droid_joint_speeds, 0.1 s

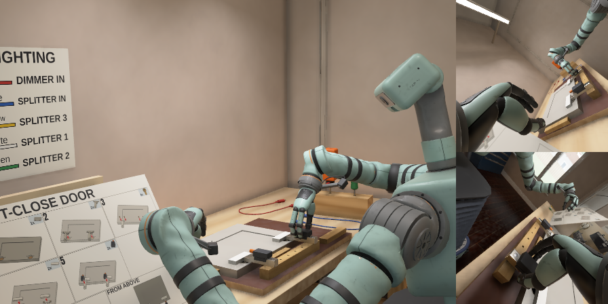R joints 72 59 -43 115 123 -83 0, 453 -82 67, 2 3 -100, -1 100 3, 34, tips 12 16 104, 18 62 105, 4 62 105. L joints 26 52 26 107 140 -92 -13, 479 307 147, 29 -57 -77, -34 69 -64, 22, tips 13 -22 104, 18 -56 105, 4 -57 106. Torso joints 163. Base. Camera -233 1136 490, 60 -79 -15, -80 -60 -2

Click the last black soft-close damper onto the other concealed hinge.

[0.00, 0.00, 0.00, 0.00, 0.00, 0.00, 0.00, 0.55, 0.000, 0.000, 0.000, 0.000, 0.000, 0.000, 0.000, 0.000, 0.000, 0.00, 0.00, 0.00, 0.00, 0.00, 0.00, 0.00, 0.73, 0.000, 0.000, 0.000, 0.000, 0.000, 0.000, 0.000, 0.000, 0.000, 0.000, 0.000, 0.000, 0.00]
